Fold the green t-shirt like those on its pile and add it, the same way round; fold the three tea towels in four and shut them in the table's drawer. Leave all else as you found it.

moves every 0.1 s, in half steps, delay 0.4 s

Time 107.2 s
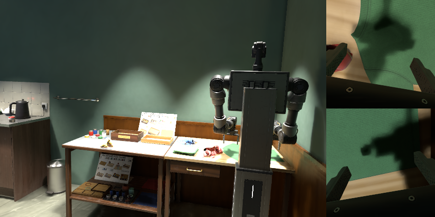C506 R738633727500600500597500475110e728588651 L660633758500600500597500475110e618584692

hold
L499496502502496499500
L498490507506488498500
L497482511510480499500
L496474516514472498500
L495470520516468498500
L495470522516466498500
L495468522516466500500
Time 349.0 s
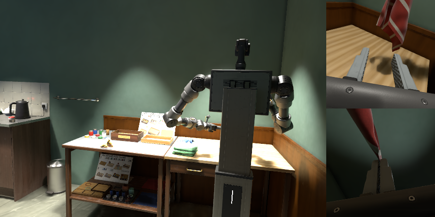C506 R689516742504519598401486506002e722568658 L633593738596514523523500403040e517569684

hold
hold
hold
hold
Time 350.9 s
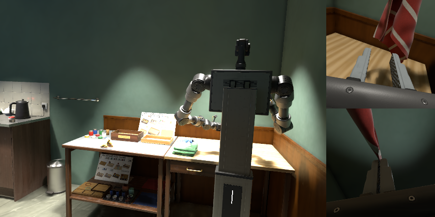C506 R690516742504519598401486506002e722568658 L656593750600508504504500400034e542567703

L556498500499504498500
L555502498
L555500496
L544500495
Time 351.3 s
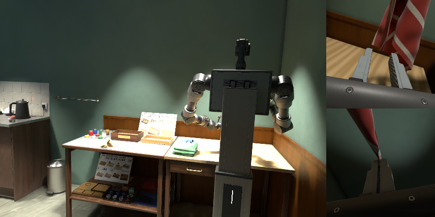C506 R690516742504519598401486506002e722568658 L667593752600505498498500400030e556565709

L530500496
L514500498
hold
hold
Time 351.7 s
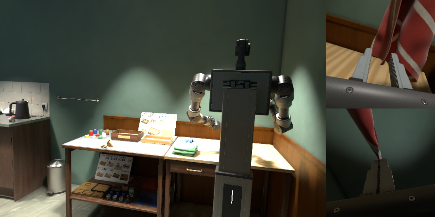C506 R690516742504519598401486506002e722568658 L679593751600503496496500400030e567564711

hold
hold
hold
L502500499502502499495
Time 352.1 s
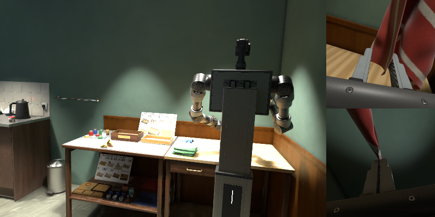C506 R690516742504519598401486506002e722569658 L683592751600504496496500400030e571563711

hold
L500500500500500500500
L500500500500500500495
L500500500500500500500
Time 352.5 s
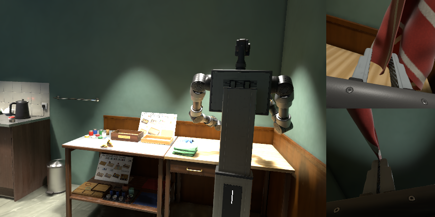C506 R690516742504519598401486506002e722569658 L683592751600504496496500400030e571563711

L500498500500500500495
hold
L500500500500500500495
hold
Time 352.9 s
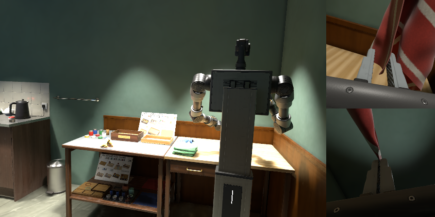C506 R690516742504519598401486506002e722569658 L683593751600504495495500400021e571563711

L499500498500500500497
hold
L498500501500500500497
hold
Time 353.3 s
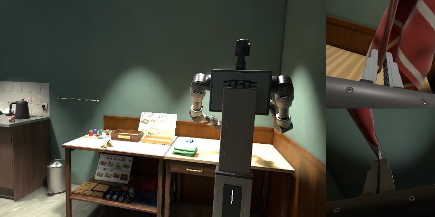C506 R690516742504519598401486506002e722568658 L683592751600504495495500400011e571563711

L500500500
hold
L500498500500500500497
hold
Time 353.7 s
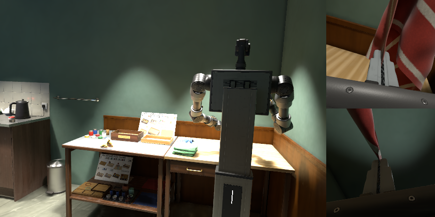C506 R690516742504519598401486506002e722569658 L683593751600504495495500400002e571563711

L500500500
L500500500500500500505
hold
hold
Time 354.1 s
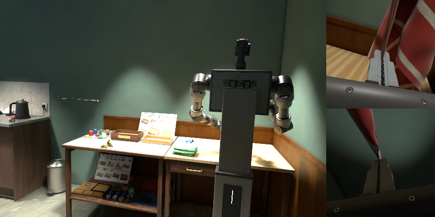C506 R690516742504519598401486506002e722569658 L683593751600504495495500400002e571563711

hold
hold
hold
R502502499499502504500 L494500502505498505500
R504506501499502511500 L487502505511498510500
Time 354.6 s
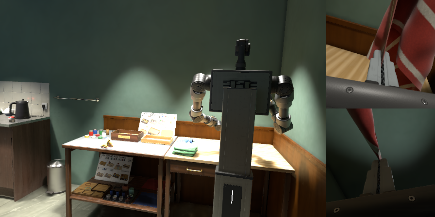C506 R690516742504519598401486506002e722569658 L683592751600504495495500400002e571563711

R508510500498504515500 L478502510516498514500
R508514500497506519500 L472502513519498518500
R513514501497508521500 L469500514522496519500
R513516501498508523500 L468500512522496521500
R513514501498508523500 L466500513522496519500
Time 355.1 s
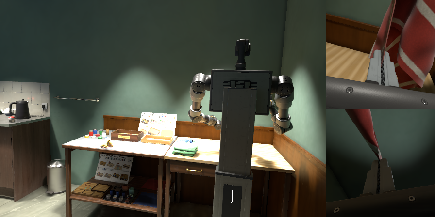C506 R690517742504520598402483507002e721569658 L682593752600507497496504400002e569563711

R512516499496508524500 L465498515523494519500
R510518499496508524500 L464498513523494519500
R510518499498508523500 L462496512522494519500
R510518499498508523500 L462494512522494519500e457480509
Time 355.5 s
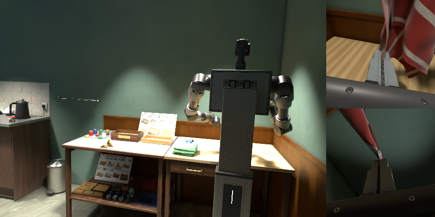C506 R693520742505523597407467513002e720571656 L675593755597522502497519402002e561561714

R510520499496508524500 L464492512522494519500
R510520499496510524500 L464490512523494519500
R510522499496510526500 L462490512523492519500
R512524499498510523500 L461486510523492517500
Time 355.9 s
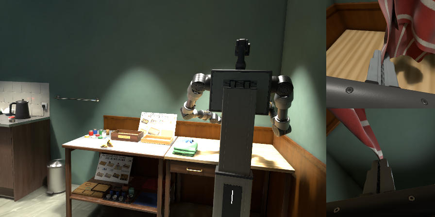C506 R695524742507526596415452519002e718573654 L667592758593534511498535406002e552558715

R506528498496508526500 L463484508523492517500
R510526499496510526500 L459482509523490517500
R503530497497508528500 L462480506523490517500
R508528498498510523500 L462478506521490517500
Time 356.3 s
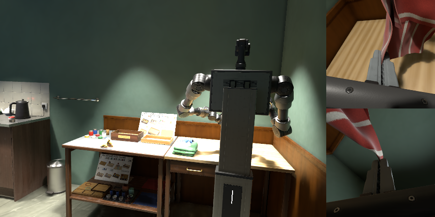C506 R697528742508530595426438525002e718575652 L660590760587544522497549413002e544554716

R505534497496510526500 L464474503521488517500
R510534497494512526500 L464472503523488517500
R503538495495510528500e447522481 L465470501522488515500
R503536497497510528500e457520478 L465466499521488515500
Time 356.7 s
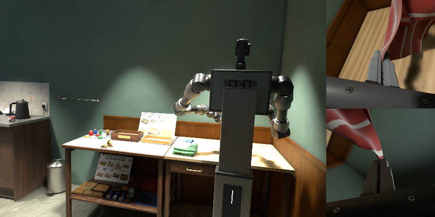C506 R698533742508533594438427531002e713578648 L652587762581549533496561421002e537552716

R499538496497512528500e484514477 L462464497521486515500
R503538497496512526500e524502479 L464460495521486515500
R505542495494512526500e524502479 L469460494521488515500
R502544493495512528500e525502479 L471458491520486513500
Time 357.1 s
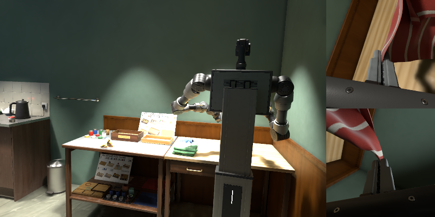C506 R700542741508538592458417537002e710581645 L644581762570551549494573432002e531549716

R500542494496514526500e522502480 L468458488518486512500
R498542494496514526500e516504481 L463456485518486512500
R496542493496514524500e506506482 L463456487516486512500
R498534494495510520500e496506485 L472466489513488511500
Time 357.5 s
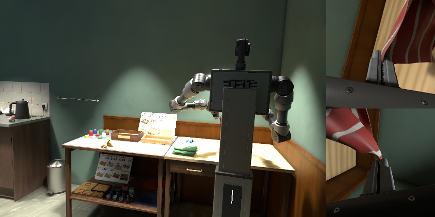C506 R700550741509542590479412543002e710582640 L636572761559550563491582443002e528547716

R501524496498508515500e491506488 L481474492510490508500
R501512498e492504494 L490486494
hold
R500500500
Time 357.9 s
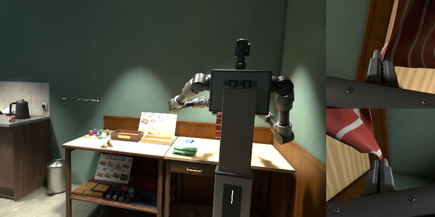C506 R699559739509546589499411546002e713583636 L629563758549547574489587452002e526546716

hold
hold
hold
hold
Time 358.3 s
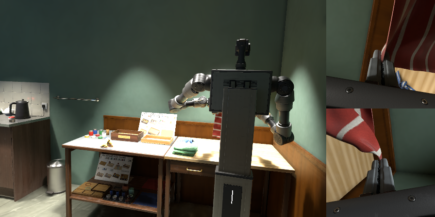C506 R699561739509546588504411546002e712584634 L627561757545545577488588455002e526545716

hold
hold
hold
hold
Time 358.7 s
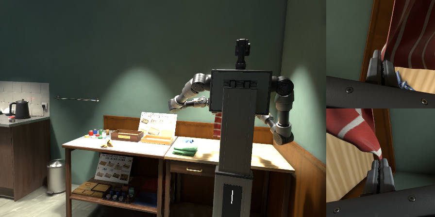C506 R699561739510546588504411546002e711584634 L627561757545545577488588455002e526545716

hold
hold
hold
hold
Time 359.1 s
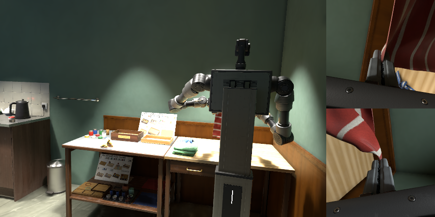C506 R699561739510546588504411546002e711584634 L627561757545545577488588455002e526545716

hold
hold
hold
hold
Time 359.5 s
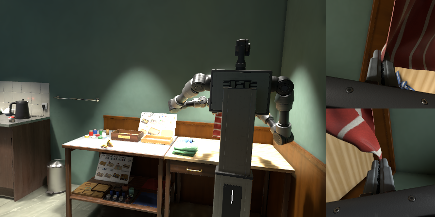C506 R699561739510546588504411546002e711584634 L627561757545545577488588455002e526545716

hold
hold
hold
hold
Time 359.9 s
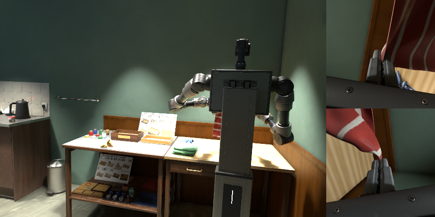C506 R699561739510546588504411546002e711584634 L627561757545545577488588455002e526545716

hold
hold
hold
hold
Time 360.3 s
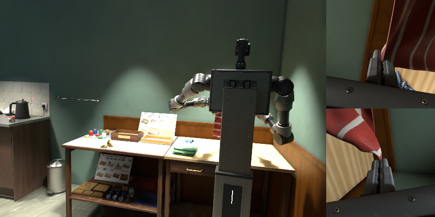C506 R699561739510546588504411546002e711584634 L627561757545545577488588455002e526545716

hold
hold
hold
hold
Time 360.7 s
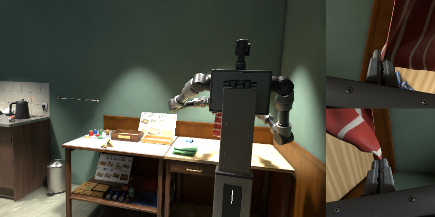C506 R699561739510546588504411546002e711584634 L627561757545545577488588455002e526545716

hold
hold
hold
hold
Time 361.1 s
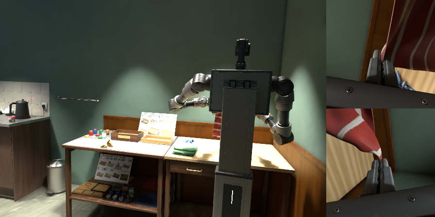C506 R699561739510546588504411546002e711584634 L627561757545545577488588455002e526545716

R501504504502504506500 L508492500
R504510507505506511500e455514485 L516484500501500498500
R508516508510510516500e430522471 L527478501503502497500
R508522508514512521500e439520464 L531474500505502497500
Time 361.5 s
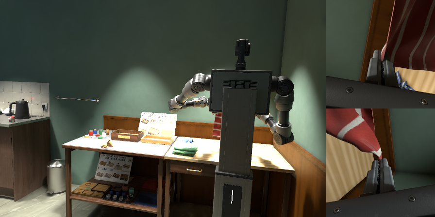C506 R699561739510546588504411546002e711584634 L627561757545545577488588455002e526545716

R508524508514512523500e464514466 L533468500507504494500
R506526507513508526500e481510468 L531468500505504495500
R501528504513506528500 L531468500505504497500
R498528501513504528510 L531470498505502497500
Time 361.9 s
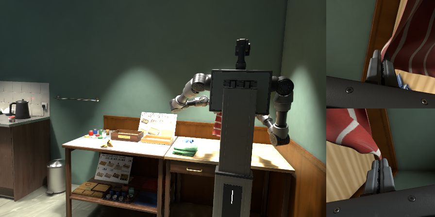C506 R700563740510543590514410542002e704587631 L631558758546544577489589456002e529545717

R496528499511504526507 L529472499505502497500
R493530498509504527521 L529470499505502497500
R491530496510502529500 L526472497505502497500e518476522
R490530492510500529518 L524472498505504497500e516468523
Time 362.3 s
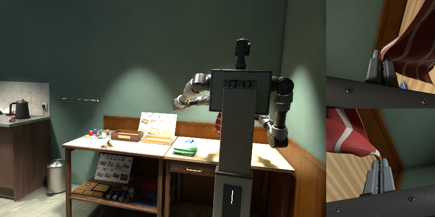C506 R701568742509537592531411533002e698589625 L637552758549540578491591459002e534544720

R491532490508498529500 L522474498505504497500e514466521
R489530488507498527500 L522474496505502497500e518468520
R489530488505498528500 L521478494506502498500e520470520
R486530487506498530500 L520474497506502498500e520468520
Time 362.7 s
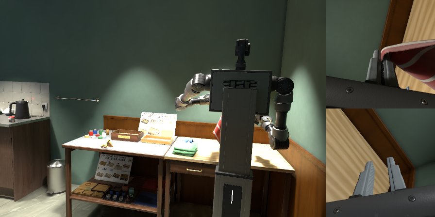C506 R700575741504530595551418524030e697590619 L643546757551535578493593463002e539541724

R486528485506498530500 L518476499506502498500e517466518
R485530481504496530500 L518476499506502498500e518462520
R485528481503496528500 L517480495504502499500e515466517
R485528481501496529500 L515480496504502499500e514464515
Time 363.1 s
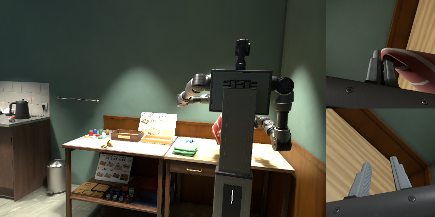C506 R697581739497526597566428521033e697591613 L648541756554531578494594467002e542535728

R484526479501496529500 L515480496504502499500e514466515
R484526477501494529500 L515484496504502499500e518472512
R484524477501494529500 L514480498506502498500e517468510
R485524475499496529500 L512486497504502501500e513472511
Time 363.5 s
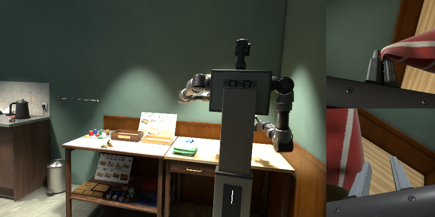C506 R694588735490522597580443521033e697591607 L652536756555528579494595470002e546527732

R485522475499496529500 L512482499504500501500e516466512
R485520473499494529500 L512480497506500498500e519466509
R485522473499494529500 L512482497506502498500e517470508
R485520473499496527500 L512486497504502499500e514476505
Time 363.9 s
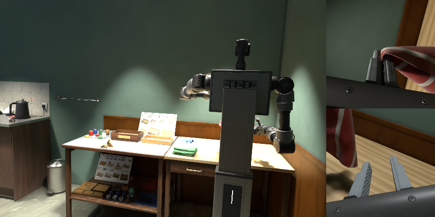C506 R691593731482518597589461524033e697591602 L655533755556525579495596474002e549521734

R485518473497496528500 L511478501504500499500e512460507
R484518471497494528500 L508484498504500501500e512468505
R488512476498494523500 L507486496504502501500e509480504
R494510483498498517500 L505496497e505494503
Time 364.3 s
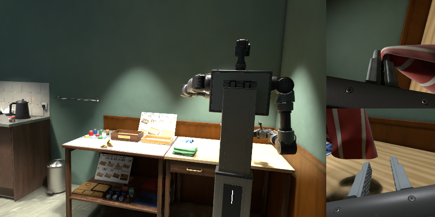C506 R688597725476514596594481527033e697591597 L657530755557522579495597477002e552515736

R496506493 L502494501502500499500e505488503
Le502494501
hold
hold
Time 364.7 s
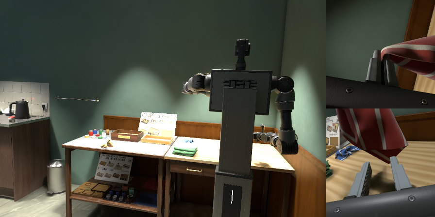C506 R685600720471511595595497530033e697590593 L659527755557520580494598479002e555509737

hold
hold
hold
hold
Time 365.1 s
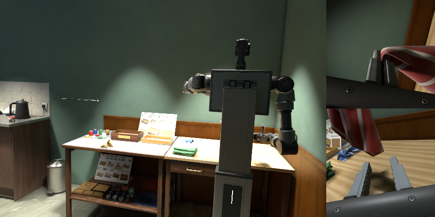C506 R685601720470511595595500530033e696590592 L659526755557519580495598480002e555508738

hold
hold
hold
hold
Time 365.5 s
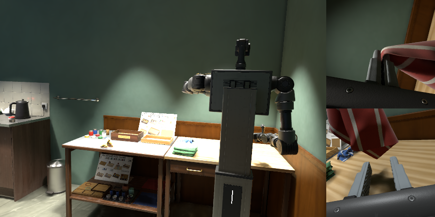C506 R685601720470511595595500530033e696590592 L659526755557519580495598480002e555508738

hold
hold
hold
hold
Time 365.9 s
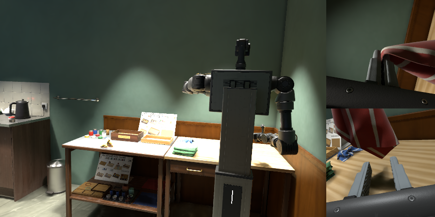C506 R685601720470511595595500530033e696590592 L659526755557519580495598480002e555508738

hold
hold
hold
hold
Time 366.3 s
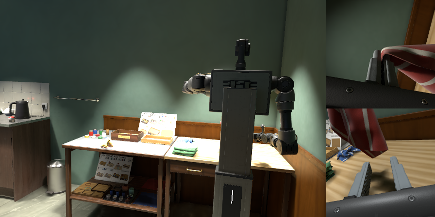C506 R685601720470511595595500530033e696590592 L659526755557519580495598480002e555508738

hold
hold
hold
hold
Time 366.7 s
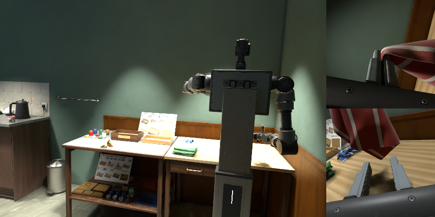C506 R685601720470511595595500530033e696590592 L659526755557519580495598480002e555508738

hold
hold
hold
hold
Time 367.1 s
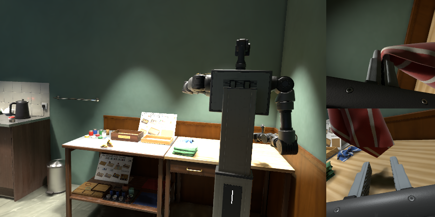C506 R685601720470511595595500530033e696590592 L659526755557519580495598480002e555508738

hold
hold
hold
hold
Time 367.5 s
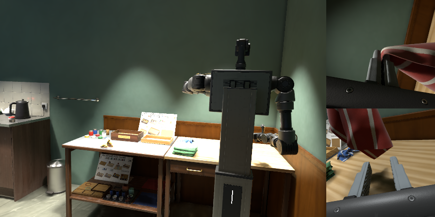C506 R685601720470511595595500530033e696590592 L659526755557519580495598480002e555508738

hold
hold
hold
hold
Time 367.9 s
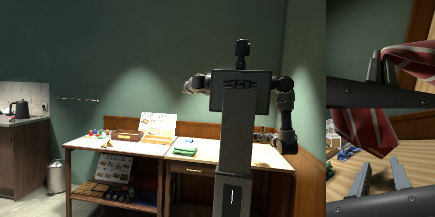C506 R685601720470511595595500530033e696590592 L659526755557519580495598480002e555508738

hold
hold
hold
hold
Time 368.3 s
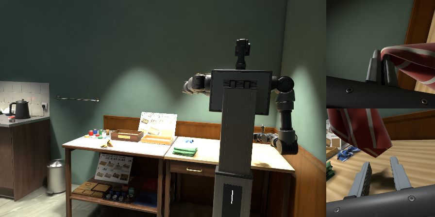C506 R685601720470511595595500530033e696590592 L659526755557519580495598480002e555508738

hold
hold
hold
hold
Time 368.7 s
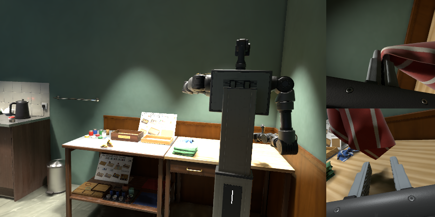C506 R685601720470511595595500530033e696590592 L659526755557519580495598480002e555508738

hold
hold
hold
hold
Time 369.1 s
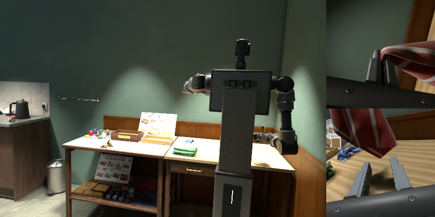C506 R685601720470511595595500530033e696590592 L659526755557519580495598480002e555508738

hold
hold
hold
hold
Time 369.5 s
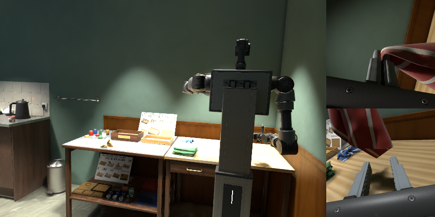C506 R685601720470511595595500530033e696590592 L659526755557519580495598480002e555508738

hold
hold
hold
hold
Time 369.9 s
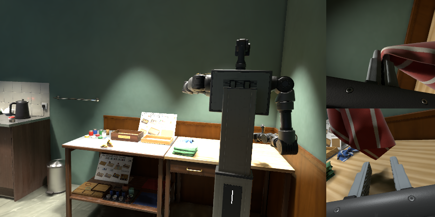C506 R685601720470511595595500530033e696590592 L659526755557519580495598480002e555508738

hold
hold
hold
hold
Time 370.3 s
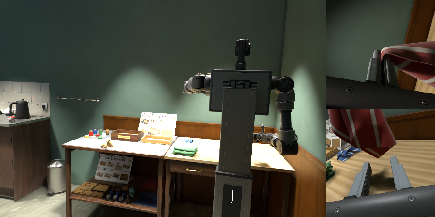C506 R685601720470511595595500530033e696590592 L659526755557519580495598480002e555508738

hold
hold
hold
hold
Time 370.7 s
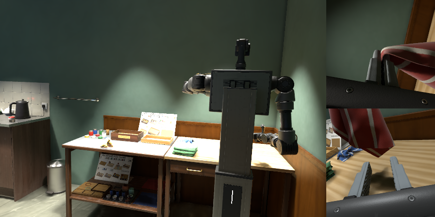C506 R685601720470511595595500530033e696590592 L659526755557519580495598480002e555508738

hold
hold
hold
hold
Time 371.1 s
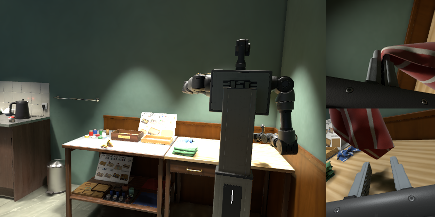C506 R685601720470511595595500530033e696590592 L659526755557519580495598480002e555508738

hold
hold
hold
hold
